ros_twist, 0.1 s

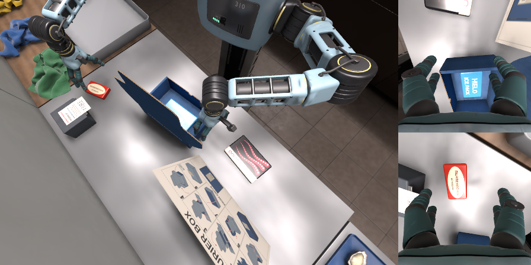R 550 -406 928, 0 0 -100, -99 -17 0, 112, tips 19 -66 131, 19 66 131, -19 66 131, -19 -65 131. L 468 147 946, 1 -1 -100, 98 -19 1, 100, tips 19 58 131, 19 -58 131, -19 -58 131, -19 58 131. Base. Camera 680 253 1577, -24 -19 -95, -55 83 -2

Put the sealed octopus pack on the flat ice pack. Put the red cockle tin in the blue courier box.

right_twist: {linear: {x: 0.000, y: 0.000, z: 0.000}, angular: {x: 0.00, y: 0.00, z: 0.00}}
right_gripper: {position: 0.112}
right_thumb: {thumb_x: 0.000, thumb_y: 0.000, thumb_z: 0.000}
right_index: {index_x: 0.000, index_y: 0.000, index_z: 0.000}
right_middle: {middle_x: 0.000, middle_y: 0.000, middle_z: 0.000}
right_ring: {ring_x: 0.000, ring_y: 0.000, ring_z: 0.000}
left_twist: {linear: {x: 0.030, y: 0.252, z: -0.063}, angular: {x: -0.03, y: 0.02, z: -0.16}}
left_gripper: {position: 0.100}
left_thumb: {thumb_x: 0.000, thumb_y: 0.000, thumb_z: 0.000}
left_index: {index_x: 0.000, index_y: 0.000, index_z: 0.000}
left_middle: {middle_x: 0.000, middle_y: 0.000, middle_z: 0.000}
left_ring: {ring_x: 0.000, ring_y: 0.000, ring_z: 0.000}
cmd_vel: {linear: {x: 0.000, y: 0.000}, angular: {z: 0.00}}
